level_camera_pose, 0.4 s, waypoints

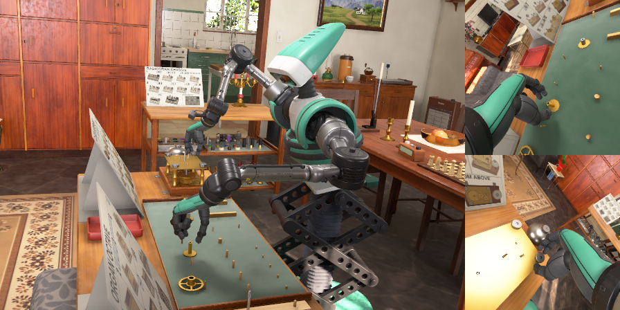R -113 479 1689, 1 100 0, -68 0 73, 30, tips 15 25 124, 24 70 125, 6 70 125, -10 41 63, -22 39 58. L -68 533 1075, 0 100 0, 88 0 -47, 30, tips 15 -24 124, 24 -69 125, 6 -69 125, -10 -40 66, -22 -39 60. Base. Camera 595, 2 27 96, 100 -8 0
R472620672501600500432500573030t500500500i500500500m500500500r500500500l500500500 L483633519500600500588500453030t500500500i500500500m500500500r500500500l500500500 B500500500

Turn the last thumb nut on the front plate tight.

R472620672501600500400501497029m500501500r500500502l500500501 Li499500500m500501500
